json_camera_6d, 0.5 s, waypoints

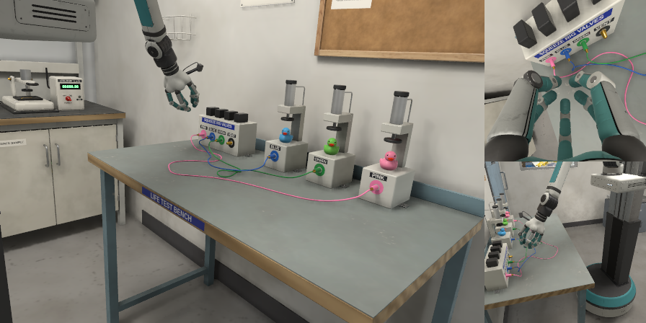R -207 -220 1366, 30 68 67, -54 70 -47, 30, tips 0 -23 147, 22 -7 146, 14 19 147, -14 19 146, -22 -7 147. Base. Camera 358, 7 -96 -27
{"arm": {"position": [-0.207, -0.220, 1.366], "rotation": [0.784, 0.220, -0.580, -0.543, 0.696, -0.470], "gripper": 0.030, "thumb": [0.000, -0.023, 0.147], "index": [0.022, -0.007, 0.146], "middle": [0.014, 0.019, 0.147], "ring": [-0.014, 0.019, 0.146], "little": [-0.022, -0.007, 0.147]}, "base": [0.000, 0.000, 0.000]}

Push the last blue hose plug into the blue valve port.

{"arm": {"position": [-0.206, -0.219, 1.365], "rotation": [0.787, 0.214, -0.578, -0.539, 0.695, -0.476], "gripper": 0.030, "thumb": [0.000, -0.023, 0.147], "index": [0.021, -0.007, 0.147], "middle": [0.013, 0.019, 0.147], "ring": [-0.013, 0.019, 0.146], "little": [-0.022, -0.007, 0.147]}, "base": [0.000, 0.000, 0.000]}
